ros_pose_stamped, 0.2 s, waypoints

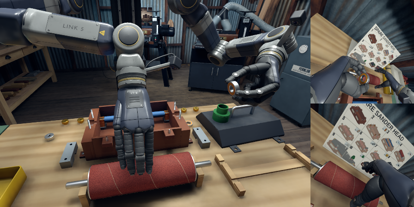R 499 1 130, -1 -1 -100, 100 -2 -1, 93, tips 15 -7 124, 21 101 126, 4 101 125, -12 102 122, -28 101 104. L 451 236 240, 1 -98 -20, -86 -11 49, 26, tips 14 -25 124, 24 -66 126, 6 -67 126, -10 -43 56, -22 -42 51. Base. Camera 773 -21 397, -86 16 -48, 18 98 0
right_pose: {position: {x: 0.4992, y: 0.0014, z: 0.1299}, orientation: {x: -0.713, y: -0.701, z: 0.006, w: 0.000}}
right_gripper: {position: 0.0935}
right_thumb: {thumb_x: 0.0153, thumb_y: -0.0074, thumb_z: 0.1245}
right_index: {index_x: 0.0210, index_y: 0.1008, index_z: 0.1258}
right_middle: {middle_x: 0.0040, middle_y: 0.1015, middle_z: 0.1255}
right_ring: {ring_x: -0.0122, ring_y: 0.1018, ring_z: 0.1221}
right_little: {little_x: -0.0279, little_y: 0.1012, little_z: 0.1039}
left_pose: {position: {x: 0.4510, y: 0.2357, z: 0.2402}, orientation: {x: 0.673, y: -0.385, z: 0.317, w: 0.546}}
left_gripper: {position: 0.0265}
left_thumb: {thumb_x: 0.0145, thumb_y: -0.0251, thumb_z: 0.1242}
left_index: {index_x: 0.0235, index_y: -0.0665, index_z: 0.1256}
left_middle: {middle_x: 0.0060, middle_y: -0.0667, middle_z: 0.1256}
left_ring: {ring_x: -0.0098, ring_y: -0.0429, ring_z: 0.0561}
left_little: {little_x: -0.0218, little_y: -0.0418, little_z: 0.0507}
base: {forward: 0.0000, left: 0.0000, turn_left: 0.000}

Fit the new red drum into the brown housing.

right_pose: {position: {x: 0.4996, y: 0.0044, z: 0.1108}, orientation: {x: -0.696, y: -0.718, z: 0.004, w: 0.000}}
right_gripper: {position: 0.0933}
right_thumb: {thumb_x: 0.0153, thumb_y: -0.0075, thumb_z: 0.1249}
right_index: {index_x: 0.0211, index_y: 0.1010, index_z: 0.1258}
right_middle: {middle_x: 0.0041, middle_y: 0.1016, middle_z: 0.1255}
right_ring: {ring_x: -0.0121, ring_y: 0.1019, ring_z: 0.1221}
left_pose: {position: {x: 0.4510, y: 0.2348, z: 0.2406}, orientation: {x: 0.674, y: -0.386, z: 0.317, w: 0.545}}
left_gripper: {position: 0.0114}
left_thumb: {thumb_x: 0.0171, thumb_y: -0.0560, thumb_z: 0.1132}
left_index: {index_x: 0.0211, index_y: -0.0499, index_z: 0.1203}
left_middle: {middle_x: 0.0055, middle_y: -0.0512, middle_z: 0.1195}
left_ring: {ring_x: -0.0099, ring_y: -0.0431, ring_z: 0.0560}
left_little: {little_x: -0.0214, little_y: -0.0418, little_z: 0.0506}
